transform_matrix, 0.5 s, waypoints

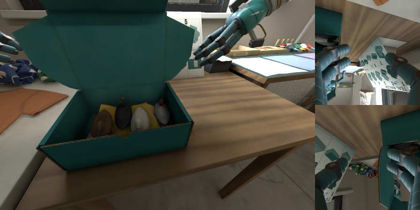R 496 -211 157, 23 68 -70, -95 33 1, 62, tips 0 -40 146, 12 39 147, -12 39 147. L 529 253 184, 25 -64 -72, 95 32 4, 54, tips 0 36 145, 12 -35 146, -12 -35 146. Base. Head -12 38. Camera 189 -18 236, 77 -16 -61, -21 -98 0
right matrix: -0.233 -0.945 0.228 0.496 -0.661 0.326 0.676 -0.211 -0.713 0.007 -0.701 0.157; gripper: 0.062; thumb: 0.000 -0.040 0.146; index: 0.012 0.039 0.147; middle: -0.012 0.039 0.147
left matrix: -0.201 0.947 0.250 0.529 0.695 0.318 -0.645 0.253 -0.690 0.045 -0.722 0.184; gripper: 0.054; thumb: 0.000 0.036 0.145; index: 0.012 -0.035 0.146; middle: -0.012 -0.035 0.146
base: 0.000 0.000 0.000
head: -0.210 0.662

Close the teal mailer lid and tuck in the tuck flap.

right matrix: -0.330 -0.889 0.318 0.511 -0.662 0.458 0.593 -0.221 -0.673 -0.015 -0.739 0.184; gripper: 0.055; thumb: 0.000 -0.037 0.146; index: 0.012 0.036 0.147; middle: -0.012 0.036 0.147
left matrix: -0.328 0.883 0.336 0.517 0.676 0.468 -0.569 0.250 -0.660 0.041 -0.750 0.191; gripper: 0.055; thumb: 0.000 0.037 0.145; index: 0.012 -0.036 0.146; middle: -0.012 -0.036 0.146
head: -0.211 0.661
